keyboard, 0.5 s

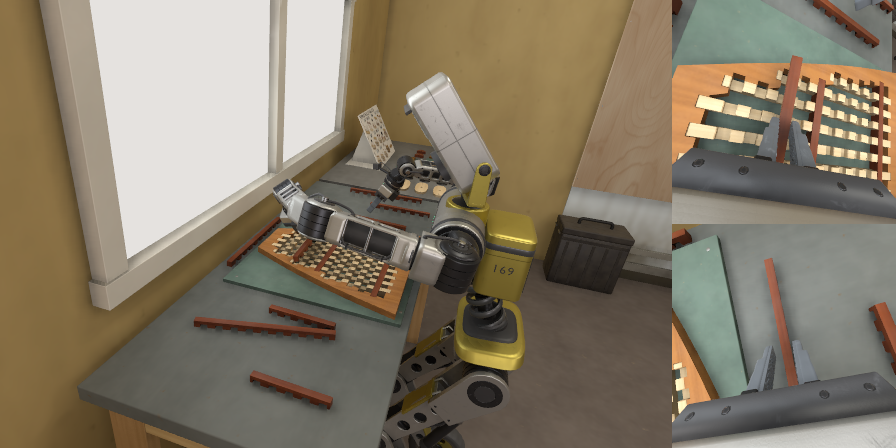R 184 607 1471, -47 87 18, 36 0 93, 25. L -29 604 1212, 36 82 45, 92 -24 -31, 15. Base. Camera 670, 3 42 91, 100 -8 0

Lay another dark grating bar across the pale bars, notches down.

R> f3 L> f7 s1 x15
